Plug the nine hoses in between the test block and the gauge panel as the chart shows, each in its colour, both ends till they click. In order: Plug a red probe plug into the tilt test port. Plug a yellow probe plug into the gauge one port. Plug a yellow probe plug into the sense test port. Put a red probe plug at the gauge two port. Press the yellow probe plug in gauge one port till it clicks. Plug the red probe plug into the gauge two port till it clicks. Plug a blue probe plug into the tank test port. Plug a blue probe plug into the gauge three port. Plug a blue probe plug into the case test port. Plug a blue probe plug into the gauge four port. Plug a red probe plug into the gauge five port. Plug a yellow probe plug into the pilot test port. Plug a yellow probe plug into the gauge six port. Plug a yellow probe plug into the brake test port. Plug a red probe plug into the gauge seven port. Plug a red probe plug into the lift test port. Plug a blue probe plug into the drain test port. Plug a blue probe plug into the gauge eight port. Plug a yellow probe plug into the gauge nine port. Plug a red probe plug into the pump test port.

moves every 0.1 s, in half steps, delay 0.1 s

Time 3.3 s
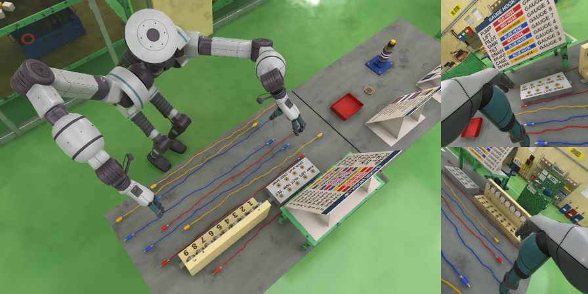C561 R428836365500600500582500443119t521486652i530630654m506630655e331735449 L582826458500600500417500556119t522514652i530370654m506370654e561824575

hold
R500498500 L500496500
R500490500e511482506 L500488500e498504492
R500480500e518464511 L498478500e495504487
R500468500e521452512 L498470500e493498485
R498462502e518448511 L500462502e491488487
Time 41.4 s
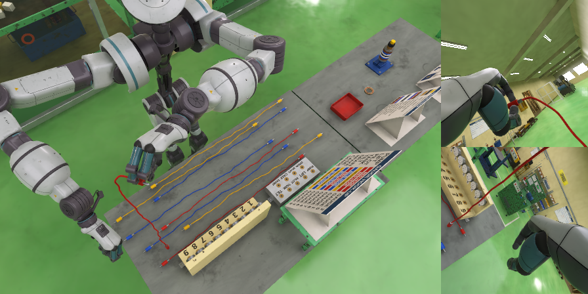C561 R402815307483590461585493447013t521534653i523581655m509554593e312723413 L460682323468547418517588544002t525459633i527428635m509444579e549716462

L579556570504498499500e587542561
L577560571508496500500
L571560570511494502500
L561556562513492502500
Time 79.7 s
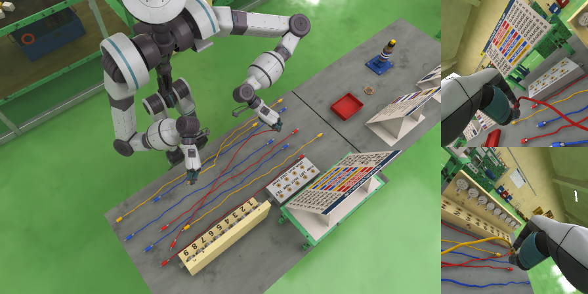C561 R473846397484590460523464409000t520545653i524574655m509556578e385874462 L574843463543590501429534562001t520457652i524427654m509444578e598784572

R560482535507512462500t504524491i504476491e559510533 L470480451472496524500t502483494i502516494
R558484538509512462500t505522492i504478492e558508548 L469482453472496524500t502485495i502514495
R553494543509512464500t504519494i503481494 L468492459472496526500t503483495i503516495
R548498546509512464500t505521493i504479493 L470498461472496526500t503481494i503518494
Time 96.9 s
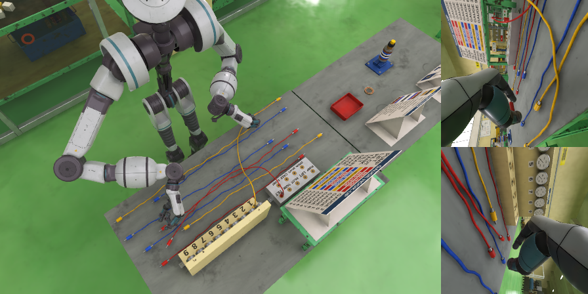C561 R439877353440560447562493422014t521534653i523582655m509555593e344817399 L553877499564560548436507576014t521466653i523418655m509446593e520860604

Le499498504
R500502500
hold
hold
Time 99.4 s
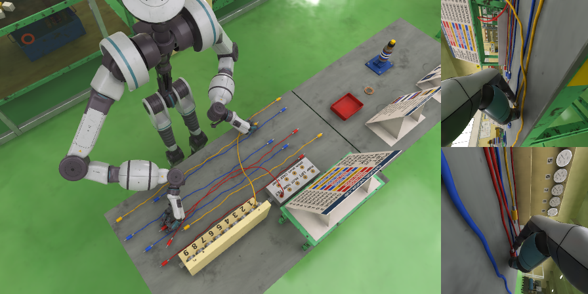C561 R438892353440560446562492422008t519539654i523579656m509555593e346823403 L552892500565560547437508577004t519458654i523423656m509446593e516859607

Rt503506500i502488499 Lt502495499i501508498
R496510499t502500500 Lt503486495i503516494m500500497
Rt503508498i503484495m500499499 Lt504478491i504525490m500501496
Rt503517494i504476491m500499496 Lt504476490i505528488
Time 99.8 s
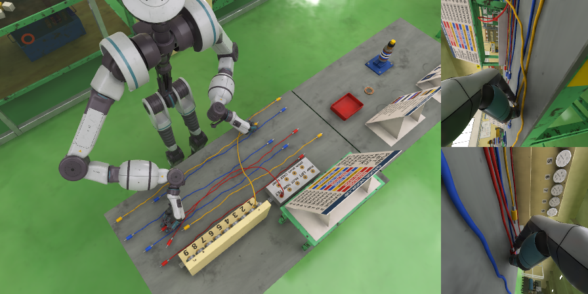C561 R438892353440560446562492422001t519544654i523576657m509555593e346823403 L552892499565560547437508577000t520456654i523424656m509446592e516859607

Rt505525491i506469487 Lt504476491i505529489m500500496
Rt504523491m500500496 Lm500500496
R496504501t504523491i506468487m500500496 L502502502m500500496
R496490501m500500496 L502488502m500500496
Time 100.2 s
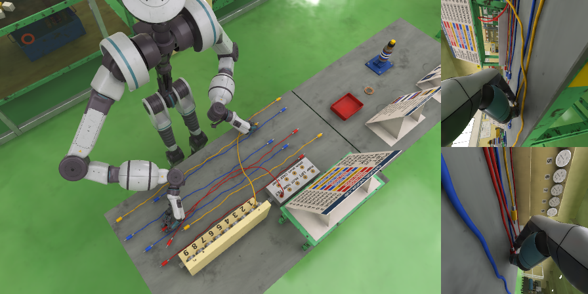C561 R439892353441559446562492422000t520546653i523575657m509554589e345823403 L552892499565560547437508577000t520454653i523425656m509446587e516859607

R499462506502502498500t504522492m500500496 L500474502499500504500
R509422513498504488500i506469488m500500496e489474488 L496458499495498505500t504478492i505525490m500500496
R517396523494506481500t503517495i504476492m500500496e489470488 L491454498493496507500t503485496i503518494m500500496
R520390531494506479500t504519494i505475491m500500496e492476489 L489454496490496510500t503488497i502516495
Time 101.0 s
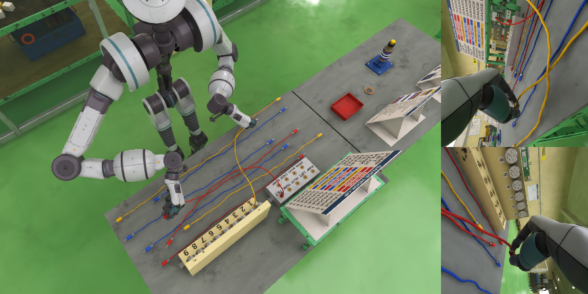C561 R444862361452569446554475420000t518544653i527572656m509555580e342816400 L549879498557571542433510574000t520457654i524427656m509445579e515860606

R545408542496512460500t508525491i505473489e530520496 L520458447477492519500
R548414540499510462500e540528496 L526460436477490519500
R554424536499510462500e550536494 L526464434477490519500
R563428533501510461500e562542494 L520464437475492519500
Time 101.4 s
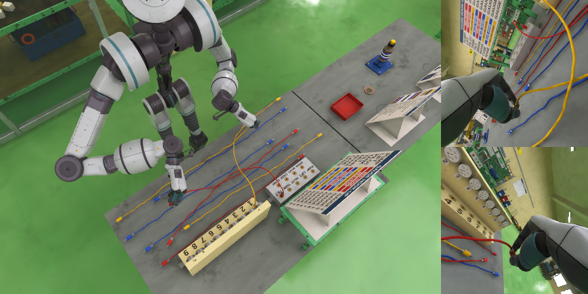C561 R453843370469579448539460417000t518543653i525572656m509556579e347819399 L552871488544583533427512568001t520457654i524427656m509444579e514865596

R571436529500508459500e575546496 L516466444475492519500
R574446526503508461500e580550501 L511470451473492519500t503485495i502514495
R577458528503508461500t508526491e582552504 L506476456474492521500t503486496i502513496
R577460530505506460500t508523492i502476491 L504472456472490522500t503485495i502514495
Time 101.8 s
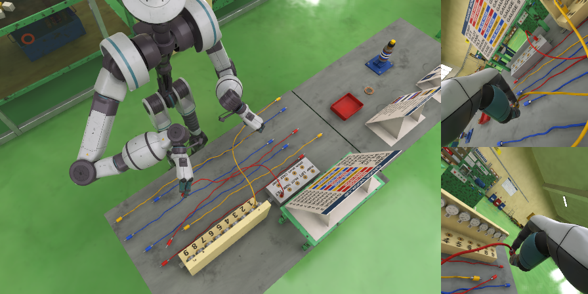C561 R468830376490586450521453414000t518544653i526572656m509556579e360828398 L554865475531593520422512561001t520456654i524427656m509444579e512871581

R572474537507506460500t508524492i502474490 L500480459474490521500t503486496i502513496
R567482542509506462500t509526490i503473489 L499480464472490522500
R564490545511506461500i505473489e567552532 L498484468472490522500
R562500545513506461500e560550537 L496486470470490522500
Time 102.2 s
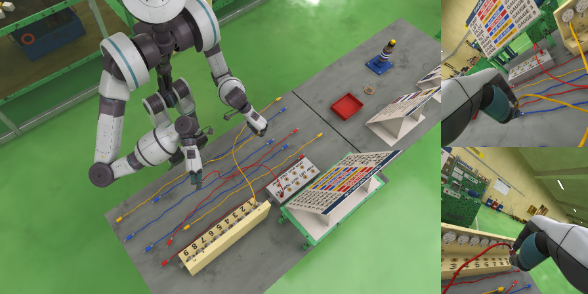C561 R484824383512588454504453412000t520543653i524572656m509556579e377839402 L554860466515599504416511553001t520456654i524426656m509444579e507874571

R559512542513508463500e552552545 L495492473470490522500e478506490
R558524536516508464500e543554553 L495496474470490522500e498498511
R561534523517508464500e533550557 L503500471470488524500e496498509
R568544505519510464500e527546556 L511504463470488524500t503484495i502516495e502498508
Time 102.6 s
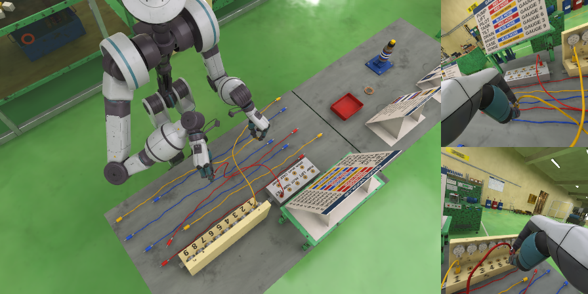C561 R497825392533586462488463408000t521543653i524572656m509556579e388849410 L553858459500599484411507545001t520456654i524426656m509444579e502875568

R567558487522510467500e521544555 L526508446468488525500t503486496i502514496e511500494
R564570471525510469500e515540554 L549512425470490522500t503484495i503516495e537496483
R558578460523510471500e506534552 L564516412470490524500t503481494i503518494e547494469
R551580449521512473500e501528547 L576516408472490522500t504479493i504520493e536496452
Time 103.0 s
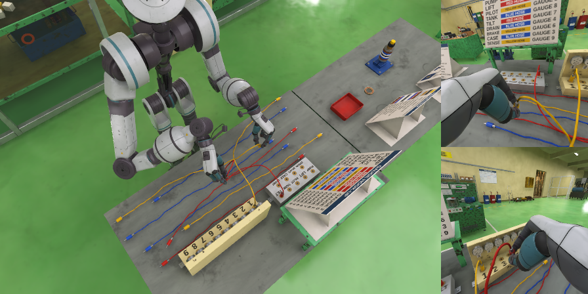C561 R511836391550582472475482405000t521543653i524572656m509556579e394858422 L557859448485592463407500537001t520456654i524427656m509444579e505875567

R542582443520512478500e501520535 L576518410475492517500t504477492i503523491e521498439
R535582438519510484500e504512522 L576520410480494512500t505474491i504525490e542492445
R529578437515506493500e505504507 L573518415487494509500t505473490i504526489e567482458
R525572438511502502500 L571516425e563480457
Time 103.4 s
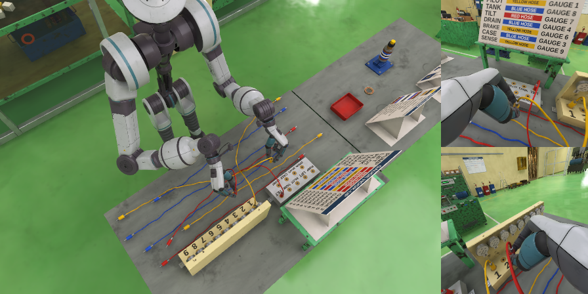C561 R521852380560577479466501406000t521544653i524572656m509556579e395862429 L571862429476582448406493532000t519456653i524427655m509444579e514874556

R519556450507500505500 L558514440e540486456
R511540463507500503500 L539510458498500498500
R504524479504500501500t503526491i505471488 L522506475
hold
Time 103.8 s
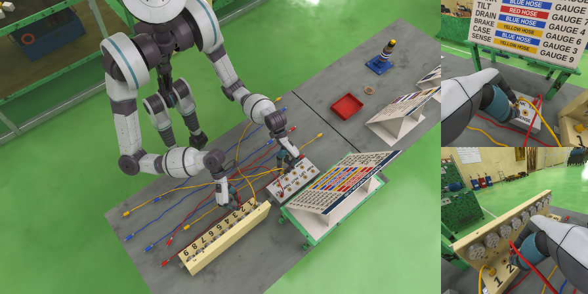C561 R525864370559580484465507407000t521544653i524572656m509556579e397862428 L583865416475580445405491531000t519456653i525427655m509444579e524870547

Rt503523492i504473489 L502500498t505480493i502519493
Rt503516495i503480493m500500499 Lt504487496i501512496m500500499
Rt503512497i498484495 Lt504486496
Ri490489496 Li501512496
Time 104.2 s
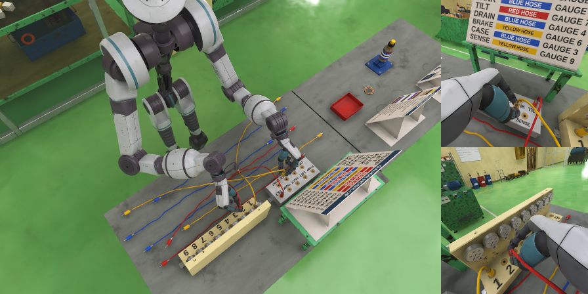C561 R525865369559580485465508407000t516546652i537568656m509556578e398862427 L584865415475580445405492531001t520457654i524427655m509444579e524870546

Ri499485495
Rt506514497i502483495m500500501
hold
hold
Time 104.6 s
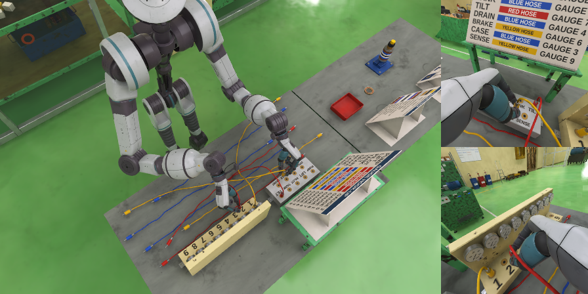C561 R525865369559580485465508407001t517542654i525571656m509556578e398862427 L584865415475580445405492531001t520457654i524427655m509444578e524870546

hold
hold
hold
R500500502500512500500
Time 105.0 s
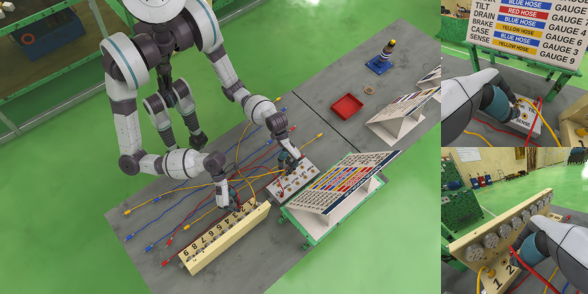C561 R525865369559580485465508407001t517542654i525571657m509556579e398862427 L584865415475580445405492531001t520457654i524427655m509444578e524870546

R501500504500526500500
R503500507502532500500t505517495i502482494
R503500507502534502500t506520494i503479493
R503500506502534502500t506522493i504477492e557506520
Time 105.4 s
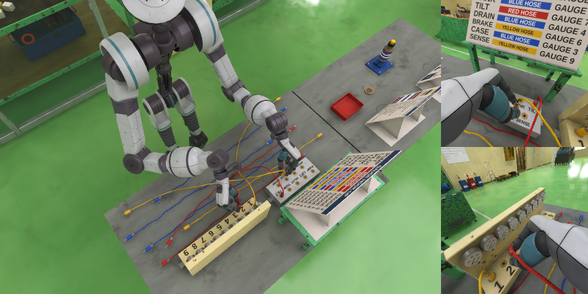C561 R525865369556580478453508412001t517542654i524571656m509556579e403864431 L584865415475580445405492531001t520457654i524427655m509444578e524870546

R503500504502534502500t506525492i505475490
R503500504502534502500t506527491i504472489
R503500506502532502500t506529490i500470487 L500500500
R503500504500520502500i495474488
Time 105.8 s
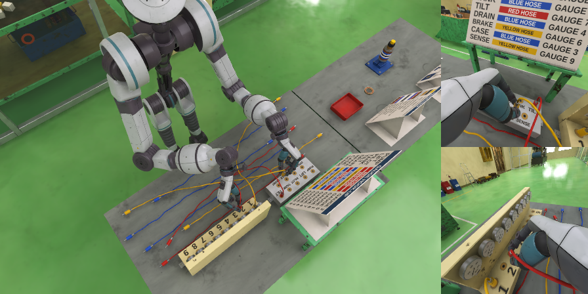C561 R525865370550580467434510425000t515545653i534567656m509556579e414865435 L584865415476580445405493531001t520457654i524427655m509444578e524870546

Ri501471487
R498500500500502500500t513524492i502473489
R498500500t513517496i501481493m500500499
Rt512513498i499485495
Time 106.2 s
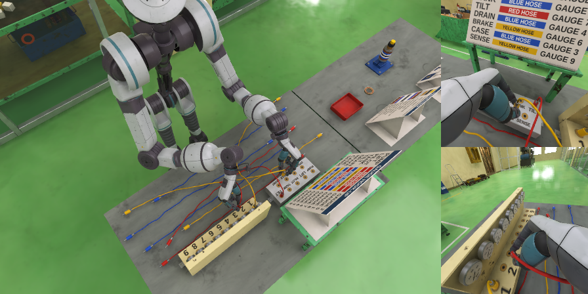C561 R525865370546581463428510432000t510545652i527569656m509556579e419865437 L584865415475580445405492531001t520457654i524427655m509444578e524870546

hold
Rt512514497
Ri503482495m500500501
hold
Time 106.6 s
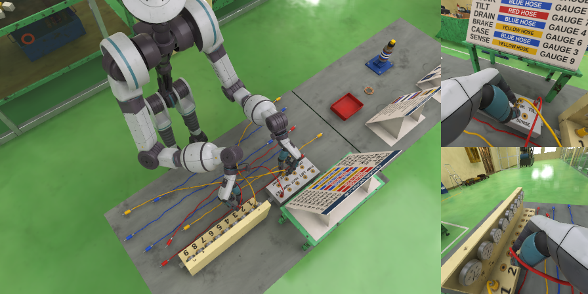C561 R525865370546580463428510432001t515542654i524570656m509556578e419865437 L584865415475580445405492531001t520457654i524427655m509444578e524870546

hold
Rt507519495
hold
hold
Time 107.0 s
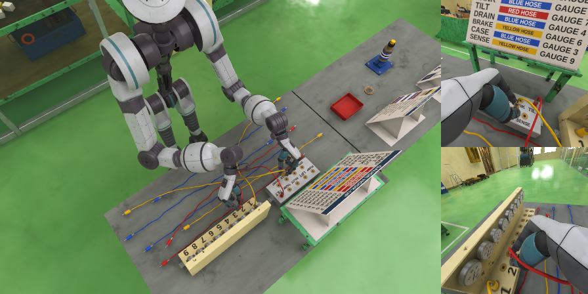C561 R525865370546580463428510432001t516540654i525568656m509556579e419865437 L584865415475580445405492531001t520457654i524427655m509444578e524870546

hold
R509500494500488500500t506521494i503482494 L496502491t502484495i502513496m500500501
R518502488498474500500t506522494i503481494e473494475 L490504482500502498500t502483495i502514496
R522502486498466498500t506524493i503480493e463492468 L487504476i502515495
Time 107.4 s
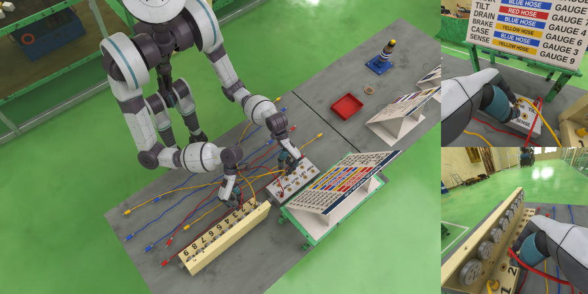C561 R526865370547581464429510430001t516540654i525568656m509556579e419865437 L584865414475580445405492531001t520457654i524427655m509444578e524870546

R522504486500464498500t507527492i503477491e462490471 L487504476
R522502488500464498500t507530490i504474489e464490474 L487502476500502498500
R522502488500466498500t508533489i505470488e464488474 L488506478
R521512492500470498500t509535488i506467486e468492480 L488516482
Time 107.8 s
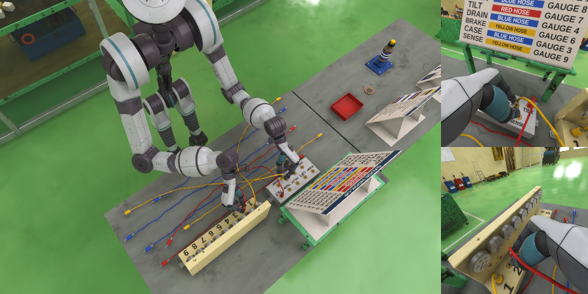C561 R531865367554580475448509415001t516541654i525568656m509556579e412863431 L582866409476580445406494533001t520456654i524427656m509444579e523870542

R517518491500476498500t510537486i505464484 L493518483
R509524496500484498500i505465484 L496522491500500498500
R504524499t512538486 L500524498
R500522502t512535488i505469486 L500520502
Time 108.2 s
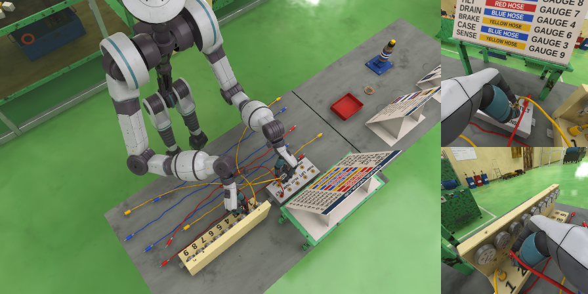C561 R534868366558580484462509408000t512542654i525567656m509556579e407861428 L580869406476580445406494533001t520456654i524427656m509444579e522870541

R500518502t512528491i504476490m500500499 L500518502
R500516500t511522495i502483494 L500516500
R500512500 L500514500
R500508500
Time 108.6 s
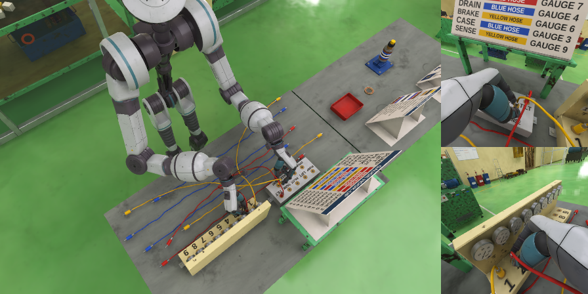C561 R534872366559580484463509407000t511542653i525567656m509556578e406862429 L580873406476580445406495533001t520456654i524427656m509444579e520871542

Ri503481493 L500502500
hold
hold
hold
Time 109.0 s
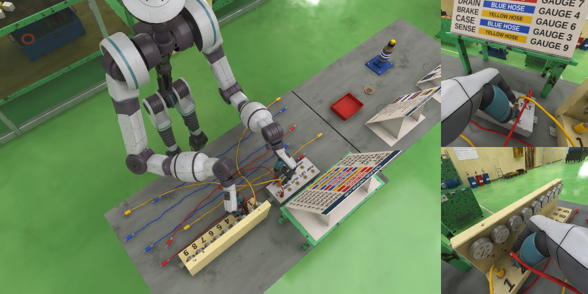C561 R534873366559579484463509407000t512542654i524568656m509556578e406863429 L580874406476580445406495533001t520456654i524427656m509444579e520871542

hold
R481486518506508499500e497504507
R466472535512516498500t510521495i503481494m500500501e499510516
R464466535516524499500t510522494i504480493e512512522
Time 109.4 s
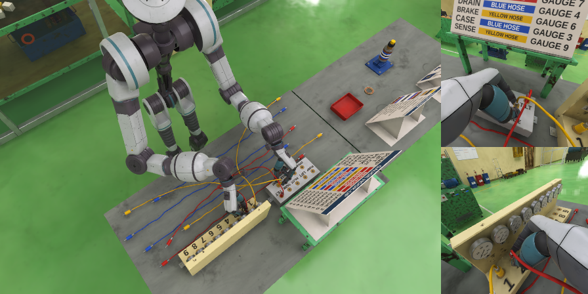C561 R533873367558580484462510408000t513542654i524568656m509556578e406863430 L580874406476580445406495533001t520456654i524427656m509444579e520871542

R472472522518528501500t510524493i504478492
R481476508520530500500t509526492i504475491
R486482501522530500500t509528491i503473489
R491484496522530500500t509530490i503470488
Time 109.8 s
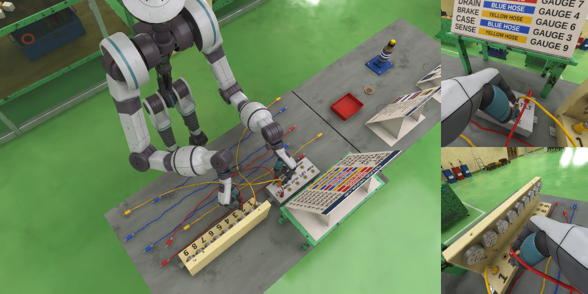C561 R527867372557580484446522418000t514543654i526569656m509556579e410865434 L580874406476580445406495533001t520456654i524427656m509444579e520871542

R492486491522530500500t510533488i504469486
R496490489522530500500i505469487e556492503
R497492486520530500500
R500494488518528501500
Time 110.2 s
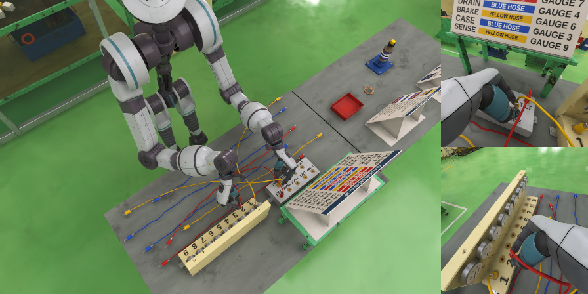C561 R525864371555582485432534435000t512543654i525568656m509556579e421865437 L580874406476580445406495533001t520456654i524427656m509444579e520871542

R500498492516524499500
R503500495512516500500
R501500496508512500500t511529491i505472489
Rt510522494i503479493m500500499
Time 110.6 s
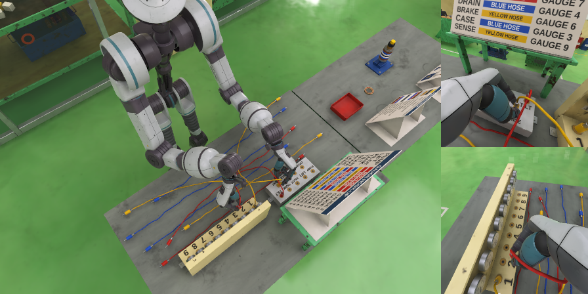C561 R525864369553583485423541452000t512543654i525568656m509556579e430863438 L580874406476580445406495533001t520456654i524427656m509444579e520871542

Rt510519495i503483494
hold
hold
Rt510522495i502485495m500500501
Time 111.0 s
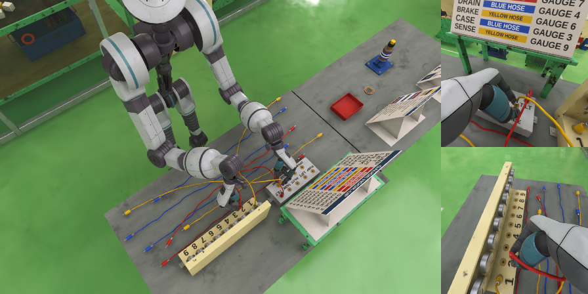C561 R525864369553584485421542454001t513540654i525566655m509556578e431863438 L580874406476580445406495533001t520456654i524427656m509444579e520871542

hold
hold
R519506494502502502500t509525494i502483494
R539514490505502503500i503482493
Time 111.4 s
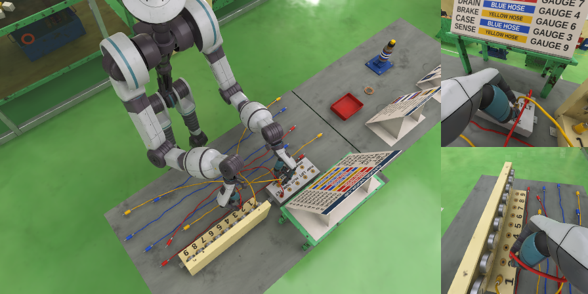C561 R525864369553584485421542454001t513540655i525566655m509556579e431863438 L580874406476580445406495533001t520456654i524427656m509444579e520871542

R547520489505502505500
R539528490503502506500t510528492i504478492
R521528494t510529491i504474490
R508524498500502500500t510531489i503470487e498502502
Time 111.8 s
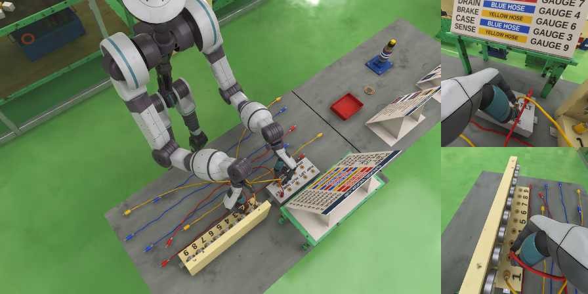C561 R533868367550586487419541457000t514543654i527568656m509556579e439860437 L580874406476580445406495533001t520456654i524427656m509444579e520871542

R500520502t511534488i503468486e490504502
R498518500t511529491i505474490m500500499
R500516500t511523494i503481493
R500514500
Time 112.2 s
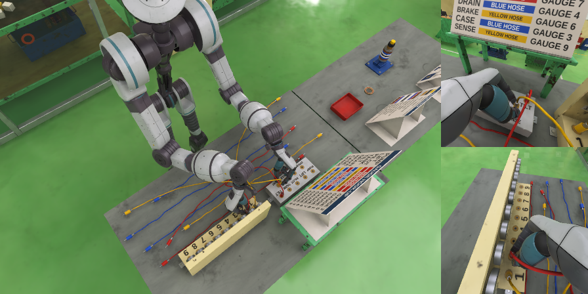C561 R534872367550586487419541458000t511542654i525567656m509556579e438860438 L580874406476580445406495533001t520456654i524427656m509444579e520871542

hold
Ri503481493
R500502500t512528492i504479492m500500501
Rt511525494i503482494
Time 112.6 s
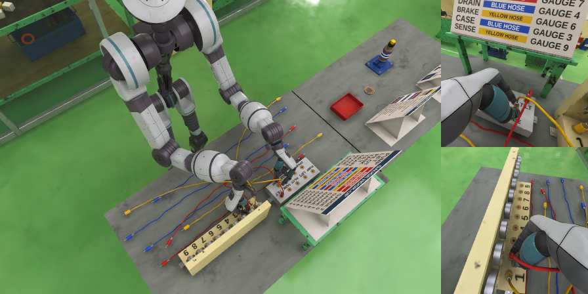C561 R534874367550586487419541458000t511540654i525565655m509556578e438860438 L580874406476580445406495533001t520456654i524427656m509444579e520871542

Rt511527493i503480493
R500504500t512531491i505476490 L500502500
R500508500t512535489i505473488 L500506500
R500512500t513537487i506470486 L500510500
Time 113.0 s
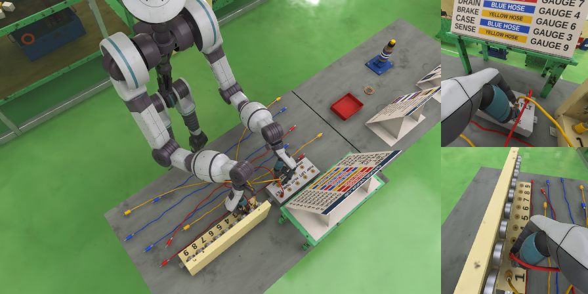C561 R534874367550586487419541458000t511540654i525565655m509556579e438860439 L580874406476580445406495533001t520456654i524427656m509444579e520871543

R502516500t513540486i506467485 L500514500t503481494i503516495
R502516500t513536488i505471487m500500501 Lt501490497i501508498
R502514500t511521493i502487494m500499506 L502508498t499500500i500500501
R502510498t511504498i498507500m500500507 L501502496t500501500i499500500
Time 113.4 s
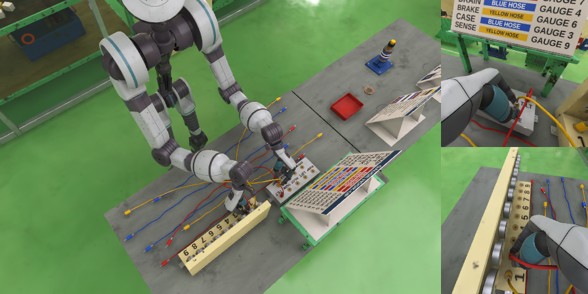C561 R534874367550585487419541458000t511540654i526563655m509556579e438861439 L580876407476580445406495533001t520456654i524426656m509444579e519871543

R502506498t511498499i498514500m500498510 L501496496i500500499
R504494497t511498500i498514500m499499509 L501484496t500501500i500500499
R507472493t505497500i498511500 L499466494t500501500i500499500
R505468493t501506500i500497500 L499464494t502493498i501509498m500502513
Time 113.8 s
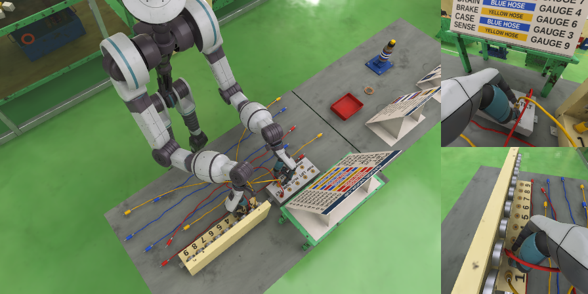C561 R534874366550586487419541458006t522539653i524577655m509554591e438861439 L580874406476580445406495533004t520458654i524425656m509444579e520872543

R501484496t499506500i500496500m500500501 Lt502487496i502514496m500502510
R500504500 L498504500t503482495i503519494m500501505
Rt499505500i501495500 Lm500500496
Rt499505500 L500506500t502488496i502512496m500500496
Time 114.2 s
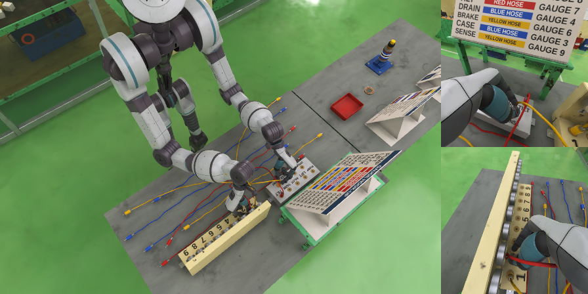C561 R534871366550586487419541458000t522545653i524574655m508554593e439859438 L580870405476580445406495533000t521453653i525431654m509446587e521871541

R500502500i501495500 L500508500t501493498i501507498m500500496
R500512500t500505500i500495500 L500516500t501496499i501504499m500499499e512498512
R500524500t500505500i500495500 L500528500m500500501e518496521
R500534500t500505500i500495500 L500540500m500500503
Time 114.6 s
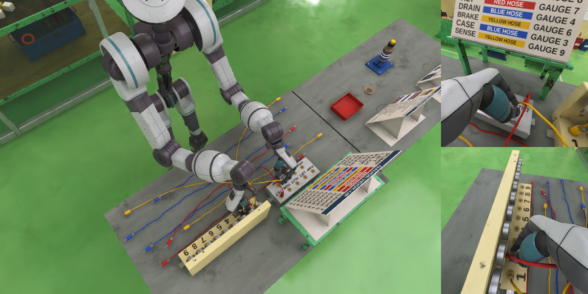C561 R534872366550586487419541458000t521550654i524569655m508554593e439860438 L580871405477580445406495533000t522454653i525431655m509445583e521871541

R502534498t500506500i501494499 L500546500t500493498i501507498m500500503
R502526498i501493498 L498542498t499494498i500505498
R502516498t501510497i502490497m500500499 Lm500500502
R504494497t501507497i501493498 L497518494t499495499i500503499
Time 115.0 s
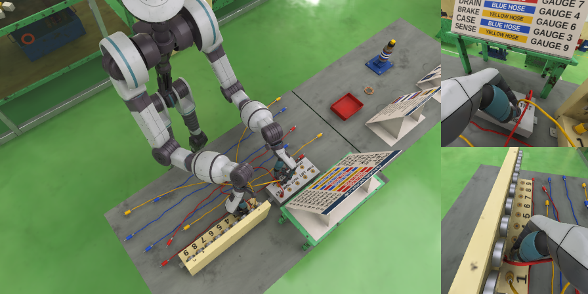C561 R534878366550586487419541457000t521551655i525566656m508554593e438861440 L580875406477579444406496533000t523455653i525431654m509445586e522870544

R504474497t501497498i500502499e504496487 L497498496t498502500i499497500m500500503
R497458507t501488499i498514501m500500501e500496488 L503482506t498509500i498490500m500500505
R486454523t501488499i498516500 L509472525t498511500i498488500m500500505
R482468532t500487499i498512499 L512470532t500510500i499490500
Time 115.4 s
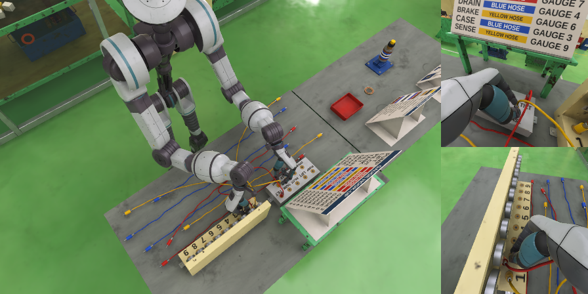C561 R534873367550586487419541458000t521545653i524569656m508554592e438861438 L580873407476580445406495533003t521459653i524425654m509446591e523871544

R488486523t500492500i499509498 L507484525t500505500
Ri500505499 Li500499500
hold
Ri500501500
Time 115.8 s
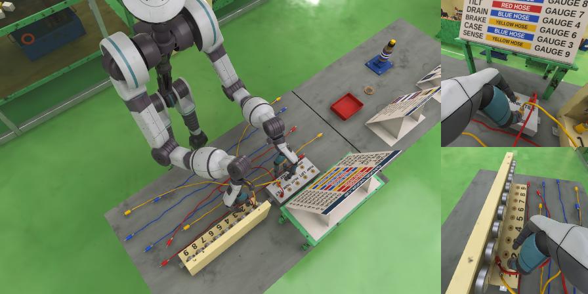C561 R532869371550586486419541457013t521535653i523581655m508554593e437862440 L582869411476580445406495533014t521466653i523418654m509446593e525870547

hold
hold
R499502504 L499502504
hold
